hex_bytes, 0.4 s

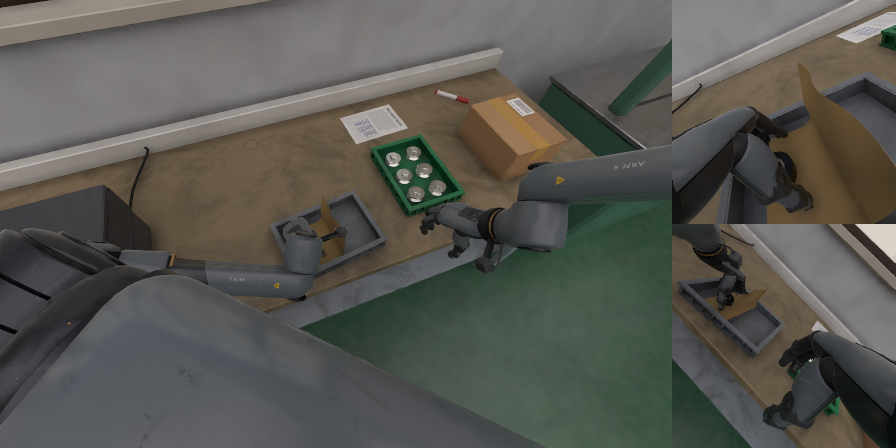R 236 577 302, -1 100 1, -56 -1 83, 60, tips 17 8 124, 27 85 125, 6 85 125, -16 85 121. L -70 705 369, 20 97 13, 55 0 -84, 57, tips 22 3 124, 28 -96 127, 6 -44 74, -13 -41 66. Camera 1545, 0 86 51, 100 0 0

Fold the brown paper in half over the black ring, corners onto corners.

7FF7FF8008008008015FE8008008008008008008008008008008008007ED7FF7F5800800800707800800800800800800800800800800800800
